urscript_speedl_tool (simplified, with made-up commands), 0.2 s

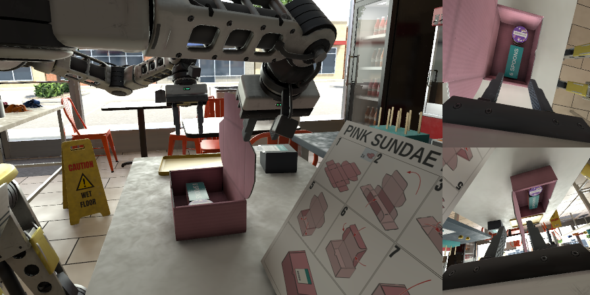R 68 112 526, -14 72 68, -98 -1 -19, 41. L -89 160 800, 8 92 -38, -98 1 -19, 50. Base. Camera 357, 0 25 97, 100 2 0

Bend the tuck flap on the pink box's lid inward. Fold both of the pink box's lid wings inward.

right: speedl(in_tool([0.016, 0.002, 0.003, 0.03, 0.02, -0.03]), a=5)
right: rq_move(160)
left: speedl(in_tool([-0.046, -0.138, -0.227, -0.02, 0.94, -0.02]), a=5)
left: rq_move(149)
set_base([0.000, 0.000, 0.00])
